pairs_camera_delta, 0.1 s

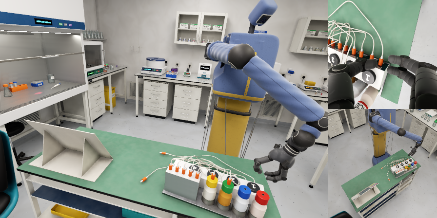R 499 333 886, -40 78 49, 89 46 -1, 24, tips 0 -24 159, 15 23 160, -15 23 160. Base. Camera 718, 6 -92 -38

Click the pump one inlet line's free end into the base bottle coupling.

position x=-2 y=-3 z=+2 rotation rx=+0.1 ry=+0.1 rz=+0.0 grip=-1 thumb thumb_x=+0 thumb_y=+0 thumb_z=+0 index index_x=+0 index_y=+0 index_z=+0 | base forward=+0 left=+0 turn_left=+0.0
